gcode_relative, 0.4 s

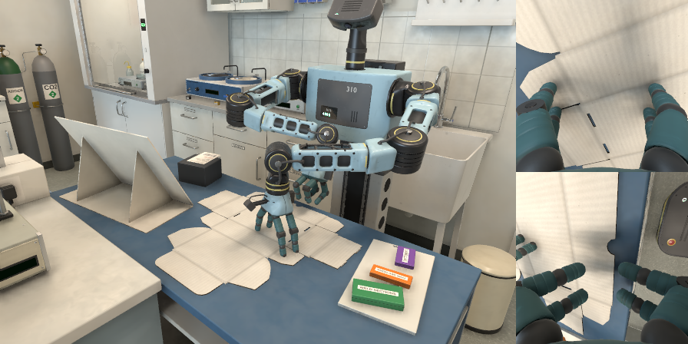R 344 36 902, 42 0 -91, -91 -1 -42, 34, tips 19 -25 110, 19 25 110, -19 25 110, -19 -25 110. L 542 77 895, 0 0 -100, -34 -94 0, 112, tips 19 67 131, 19 -66 131, -19 -66 131, -19 67 131. Base. Camera 1176 582 1407, -69 -62 -38, -67 74 1

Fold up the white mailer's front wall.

T1 G91 G1 X0.0 Y-0.5 Z0.0 A0.0 B0.0 C0.0 S33.8
T2 G91 G1 X0.0 Y5.8 Z0.9
T2 M100 (ring) 0.0 -1.4 0.4
